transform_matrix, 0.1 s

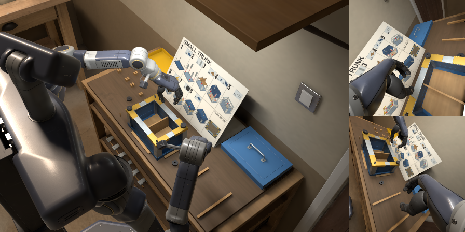R 412 -148 218, 0 0 -100, 77 63 0, 34, tips 15 22 124, 23 71 126, 7 72 125, -10 40 66, -21 39 59. L 530 163 174, 0 0 -100, -77 64 0, 34, tips 15 -23 124, 24 -71 125, 6 -71 125, -10 -40 66, -21 -39 60. Base. Camera -33 -646 1222, 38 53 -76, 81 -59 0
right matrix: -0.635 0.773 0.002 0.412 0.773 0.635 0.003 -0.148 0.001 0.003 -1.000 0.218; gripper: 0.034; thumb: 0.015 0.022 0.124; index: 0.023 0.071 0.126; middle: 0.007 0.072 0.125; ring: -0.010 0.040 0.066; little: -0.021 0.039 0.059
left matrix: -0.637 -0.771 0.001 0.530 -0.771 0.637 0.001 0.163 -0.001 -0.001 -1.000 0.174; gripper: 0.034; thumb: 0.015 -0.023 0.124; index: 0.024 -0.071 0.125; middle: 0.006 -0.071 0.125; ring: -0.010 -0.040 0.066; little: -0.021 -0.039 0.060
base: 0.000 0.000 0.000

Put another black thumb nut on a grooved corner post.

right matrix: -0.635 0.773 0.002 0.412 0.773 0.635 0.002 -0.148 0.000 0.003 -1.000 0.218; thumb: 0.015 0.022 0.125; ring: -0.010 0.040 0.065; little: -0.022 0.039 0.059
left matrix: -0.568 -0.823 0.001 0.535 -0.823 0.568 0.001 0.218 -0.001 0.000 -1.000 0.173
